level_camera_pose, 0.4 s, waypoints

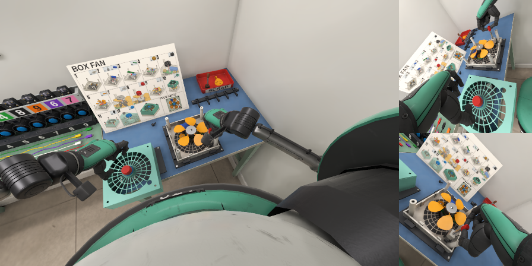R 45 510 310, -3 100 5, -51 -5 86, 2, tips 18 33 106, 18 57 108, 6 45 63, -10 42 56, -22 42 51. L -255 471 165, 1 100 0, -39 1 -92, 29, tips 16 -16 107, 16 -78 108, 6 -43 74, -10 -40 66, -21 -39 60. Base. Head -15 59. Camera 1434, 0 86 51, 100 0 0
R511628327497600505449495586002t500500500i500500500m500500500r500500500l500500500 L436618291501600500461501408029t500500500i500500500m500500500r500500500l500500500 B500500500 E500500

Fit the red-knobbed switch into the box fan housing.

R511629327497600505450495586000t499507497i502490494r500501499 L436618291502600501461501408029t500501500
